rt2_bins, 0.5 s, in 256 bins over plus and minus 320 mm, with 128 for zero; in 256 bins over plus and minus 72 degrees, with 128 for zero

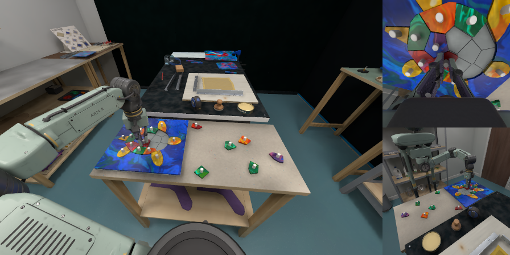R 642 258 40, 0 0 -100, 38 -93 0, 10. Base. Camera 239 7 494, 74 6 -67, 9 -100 0

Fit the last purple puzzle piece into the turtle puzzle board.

0 128 128 128 128 128 128 212 128 128 128
